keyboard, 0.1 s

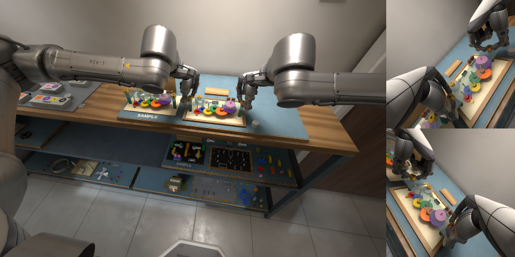R 173 351 440, -1 100 -1, -20 1 98, 4, tips 18 37 122, 18 66 123, 7 48 68, -11 47 60. L -12 350 472, 0 100 -2, -50 -1 -87, 6, tips 17 -35 122, 18 -68 124, 7 -47 80, -11 -43 71. Base. Camera 1297, 0 74 68, 100 0 0

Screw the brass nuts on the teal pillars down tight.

R> s1 e2 L> i1 q2 x1 thumb -2 3 0 index 0 2 0
